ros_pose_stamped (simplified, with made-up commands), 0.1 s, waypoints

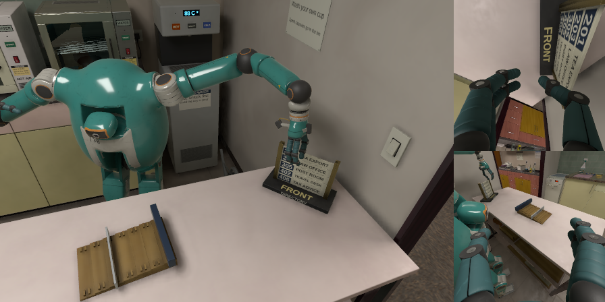R 276 -283 323, 41 86 -31, 91 -42 3, 126, tips 0 -75 146, 12 74 147, -12 74 147. L 275 720 225, 17 14 -98, -80 60 -5, 29, tips 0 24 145, 12 -23 146, -12 -22 146. Base. Camera 1062 475 842, -80 0 -61, -3 100 4
right_pose: {position: {x: 0.2760, y: -0.2828, z: 0.3229}, orientation: {x: -0.677, y: -0.442, z: -0.502, w: 0.306}}
right_gripper: {position: 0.1261}
right_thumb: {thumb_x: 0.0000, thumb_y: -0.0749, thumb_z: 0.1456}
right_index: {index_x: 0.0115, index_y: 0.0736, index_z: 0.1467}
right_middle: {middle_x: -0.0115, middle_y: 0.0736, middle_z: 0.1467}
left_pose: {position: {x: 0.2747, y: 0.7205, z: 0.2250}, orientation: {x: -0.444, y: 0.889, z: 0.026, w: 0.107}}
left_gripper: {position: 0.0290}
left_thumb: {thumb_x: 0.0000, thumb_y: 0.0236, thumb_z: 0.1451}
left_index: {index_x: 0.0115, index_y: -0.0226, index_z: 0.1464}
left_middle: {middle_x: -0.0115, middle_y: -0.0224, middle_z: 0.1461}
base: {forward: 0.0000, left: 0.0000, turn_left: 0.000}

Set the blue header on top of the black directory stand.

right_pose: {position: {x: 0.2756, y: -0.2829, z: 0.3224}, orientation: {x: -0.676, y: -0.446, z: -0.501, w: 0.304}}
left_pose: {position: {x: 0.3154, y: 0.6791, z: 0.2195}, orientation: {x: -0.389, y: 0.901, z: 0.065, w: 0.179}}
left_gripper: {position: 0.0291}
left_thumb: {thumb_x: 0.0000, thumb_y: 0.0245, thumb_z: 0.1450}
left_index: {index_x: 0.0115, index_y: -0.0225, index_z: 0.1465}
left_middle: {middle_x: -0.0115, middle_y: -0.0226, middle_z: 0.1460}
base: {forward: -0.0004, left: 0.0002, turn_left: 0.000}
